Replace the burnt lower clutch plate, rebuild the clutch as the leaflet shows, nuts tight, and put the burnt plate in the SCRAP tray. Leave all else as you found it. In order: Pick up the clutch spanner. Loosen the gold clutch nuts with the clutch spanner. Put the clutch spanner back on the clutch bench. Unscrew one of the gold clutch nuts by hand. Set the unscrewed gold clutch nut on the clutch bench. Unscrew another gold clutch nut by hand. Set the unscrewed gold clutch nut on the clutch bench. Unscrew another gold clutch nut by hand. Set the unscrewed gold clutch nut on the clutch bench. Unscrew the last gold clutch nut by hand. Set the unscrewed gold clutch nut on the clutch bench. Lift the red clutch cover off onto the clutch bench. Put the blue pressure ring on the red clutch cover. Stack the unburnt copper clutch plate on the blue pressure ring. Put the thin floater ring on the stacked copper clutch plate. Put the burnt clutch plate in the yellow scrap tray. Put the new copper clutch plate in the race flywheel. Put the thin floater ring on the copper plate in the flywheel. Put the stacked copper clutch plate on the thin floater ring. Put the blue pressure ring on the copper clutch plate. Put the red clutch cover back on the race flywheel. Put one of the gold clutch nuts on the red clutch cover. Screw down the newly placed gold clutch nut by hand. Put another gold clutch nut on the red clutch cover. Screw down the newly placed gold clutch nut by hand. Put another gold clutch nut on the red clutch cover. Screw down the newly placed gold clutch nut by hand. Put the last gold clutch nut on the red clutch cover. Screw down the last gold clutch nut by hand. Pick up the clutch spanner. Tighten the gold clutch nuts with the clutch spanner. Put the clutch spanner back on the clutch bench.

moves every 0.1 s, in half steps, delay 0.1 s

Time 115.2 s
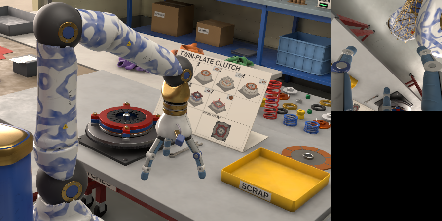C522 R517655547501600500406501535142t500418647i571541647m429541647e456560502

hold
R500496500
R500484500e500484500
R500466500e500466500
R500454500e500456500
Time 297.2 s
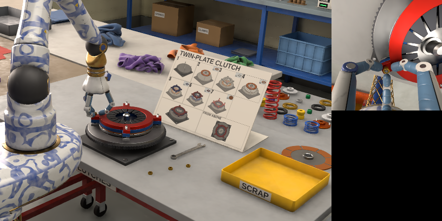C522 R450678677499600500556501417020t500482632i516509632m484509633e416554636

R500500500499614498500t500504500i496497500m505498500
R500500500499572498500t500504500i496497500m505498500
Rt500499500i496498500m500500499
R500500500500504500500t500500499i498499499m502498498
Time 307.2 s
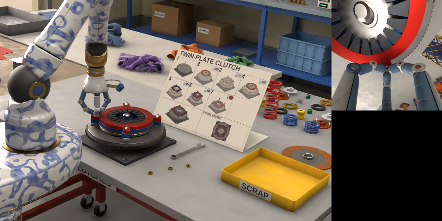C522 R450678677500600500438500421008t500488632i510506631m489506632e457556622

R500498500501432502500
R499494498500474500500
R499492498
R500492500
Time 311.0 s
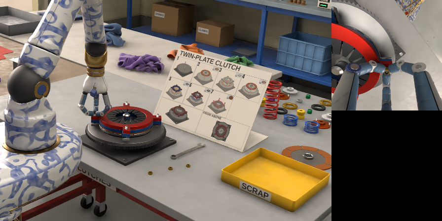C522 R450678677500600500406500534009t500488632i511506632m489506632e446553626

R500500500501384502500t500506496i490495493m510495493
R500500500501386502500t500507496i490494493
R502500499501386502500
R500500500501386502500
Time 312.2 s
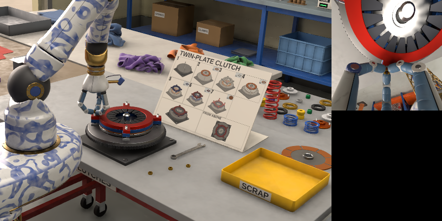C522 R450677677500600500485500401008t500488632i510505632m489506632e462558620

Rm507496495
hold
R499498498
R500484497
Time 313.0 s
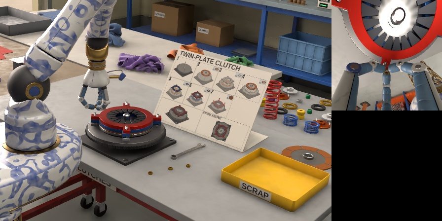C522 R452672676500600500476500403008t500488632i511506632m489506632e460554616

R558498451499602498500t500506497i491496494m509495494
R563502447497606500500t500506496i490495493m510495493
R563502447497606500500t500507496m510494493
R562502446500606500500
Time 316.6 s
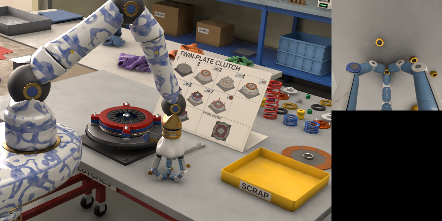C522 R517704618500600500587500549008t500488632i511505632m489506632e480569610

hold
R500500500
Rt500503498i495497497m505497497
Rt500501500i500499500m501500500
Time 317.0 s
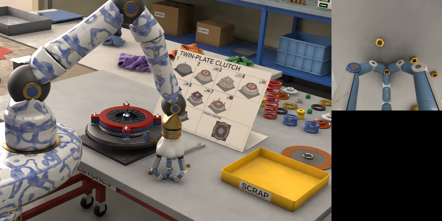C522 R517704618500600500587500549008t500488632i511505632m489506632e480569610

Rt500499500i501500500m499500500
Rt500498500i501501500m499501500
Rt500498499i502501499m498501499
Rt500497500i502501500m498501500
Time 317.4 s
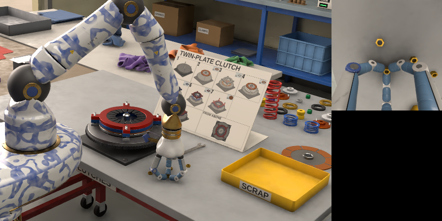C522 R517704618500600500587500549011t500486632i512506632m488506632e480569610

Rt500494500i506504500m494504500
Ri505504501
Rt500496501
hold
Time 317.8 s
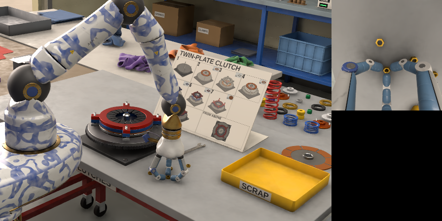C522 R517704618500600500587500549022t500481632i517509632m484509632e480569610

Rt500499500
Ri501501500
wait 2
R500484500i500501501m500500501
R500466500
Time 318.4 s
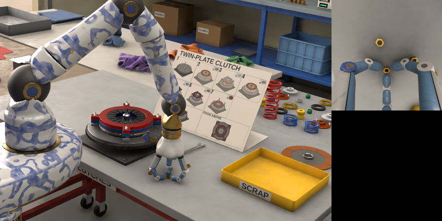C522 R517704618500600500587500549025t500479632i518510632m482510632e480569610

R499460498
R500466500i500499500
R500480500
hold
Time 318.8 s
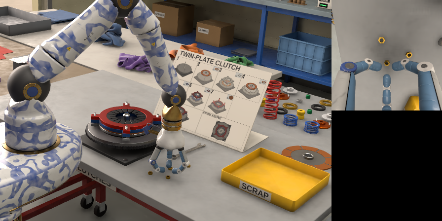C522 R517697618500600500587500549026t500479632i518511633m482510633e476564609

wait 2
Rt500498503i501501502m498501502
Rt500485511i513508511m487507511
Rt500466516i532519516m468519516
Rt500453512i545526511m455526511
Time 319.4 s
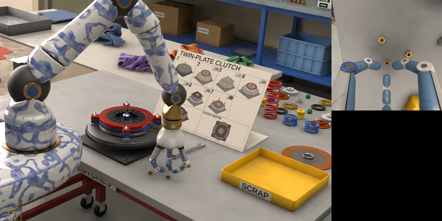C522 R517696618500600500587500549034t500475637i521512637m478512637e475564609

Rt500459503i539523502m461523502
Rt500472497
Rt500486497
Rt500494499
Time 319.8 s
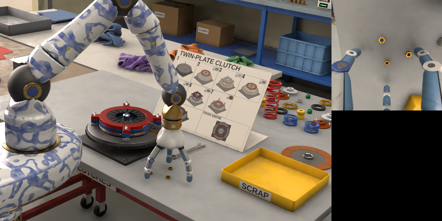C522 R517696618500600500587500549139t500424648i568539648m432539648e475564609

hold
hold
R496490511t500509500i495497500m505497500
R491476524502504499500t500513500i490494500m510494500
R485460540502508499500t500511500i490494500m510494500
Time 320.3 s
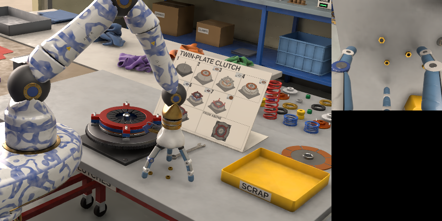C522 R516696618500600500587500549142t500420647i569540647m431540647e475564609

R478448551500512497500t500508500i491494500m510494500
R475438562500512497500t500506500i490494500m510494500
R472434568500514497500t500505500i490494500m510494500
R471434570502514499500t500505500i490495500m510494500
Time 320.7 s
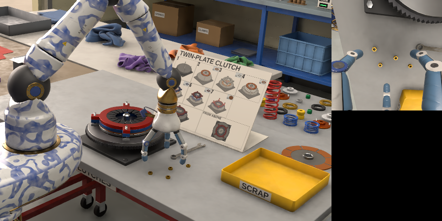C522 R512685629502600501590498543114t500434647i556532647m444532647e465557614

R471438573502514499500t500506500i492495500m504498500
R470444577500514497500t500508500i496498500m504498500
R467450580500516497500t500509500i497498500m504498500
R466460586502518496500t500499500m502499500
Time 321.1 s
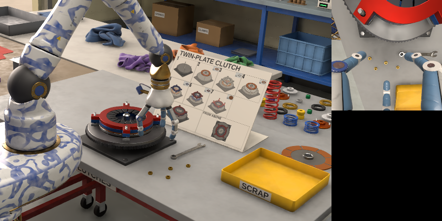C522 R506672645504600501594496533095t500441647i546526647m452527647e453551618

R465468587502518496500t500501500i492496500m507496500
R463476591502518496500t500499500i499500500m501499500
R463480591502518496500t500505500
R466482583502516496500
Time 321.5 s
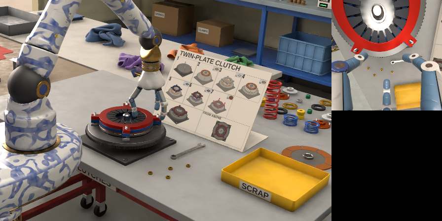C522 R499665663508600501598492520086t500444647i541524647m458524647e444551624

R471482573500514497500i496498499m504498499
R478488554500510497500t500507499i489493498m512493498
R486492536502506499500t500501499i499499500m501500500
R493496517i505503501m495503501
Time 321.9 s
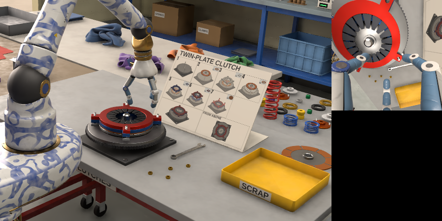C522 R493661679510599500599490510078t500449647i539523646m461522646e439553631

hold
R500500500500500500500
hold
hold
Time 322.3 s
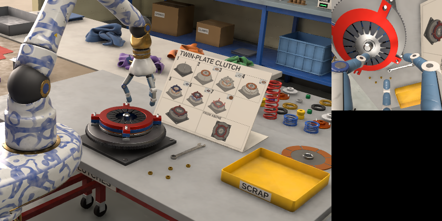C522 R492661681510599501599490508085t500449646i543525647m456525647e439554631

R510516499
R520534501500498500500
R521546503
R514552501
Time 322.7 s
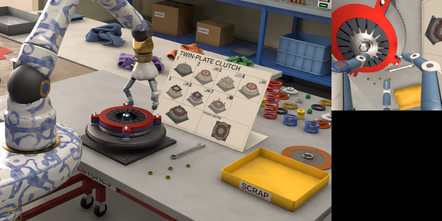C522 R495665681510599500599490509085t500449646i544525647m456525647e441556633

R507552499
R502548499
R500536500
R500524500t500503501i498499500m502499500
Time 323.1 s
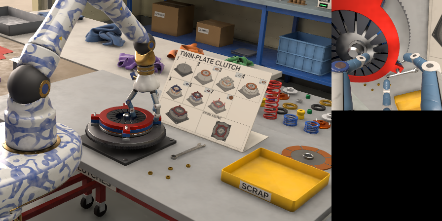C522 R496676681510599500599490509085t500449646i544525647m456525647e444561638

R502512499t500505501i496497500m504498500
R503504500t500505501
R503500500t500505500i496497500m504498500
R503500500t500505500i496498500m504497500
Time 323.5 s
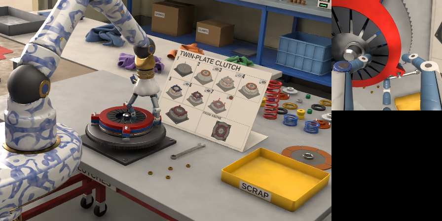C522 R497678681510599501599490509077t500454647i540523647m459524647e445562639

R504500499t500506500i495498500m504497500
R506498500t500500499i495498500m505497500
R506498500t500500499i495497499m505497499
R506500500i495497499m505497499
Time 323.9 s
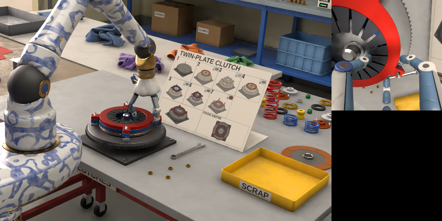C522 R497678681510599501599490509069t500455647i535521647m464520647e446563639

Rt500501500i495497500m505498500
Rt500501500m504498500
Ri496498500m504498500
Rt500501500i496497500m504498500
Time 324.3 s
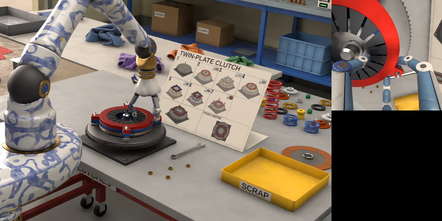C522 R498679681510599501599490509062t500453647i530518647m470518646e446563639

Ri496497500m504498500
Rt500501500i496497500m499500500
Rt500512498i487493495m513492495
Rt500525494i474485487m526484487
Rt500534489i465479477m535479478
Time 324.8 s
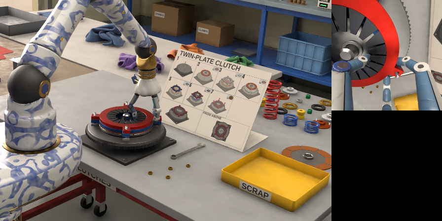C522 R498679681510599501599490509055t500453647i525516646m475516646e446563639

Rt500533490i471479480m528480481
Rt500535489m527479482
Ri475479482m526479482
hold
hold
